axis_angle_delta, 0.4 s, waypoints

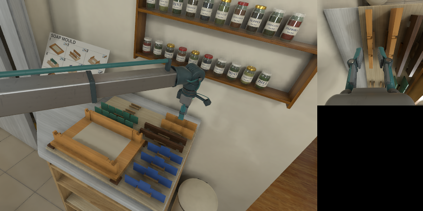R 841 -644 93, 5 0 -100, -100 1 -5, 36. Camera 142 -755 639, 76 26 -60, 42 -90 13

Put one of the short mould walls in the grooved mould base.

position: -0.1 -0.1 -4.0; rotation: -0.83 -0.56 -0.01 0.6
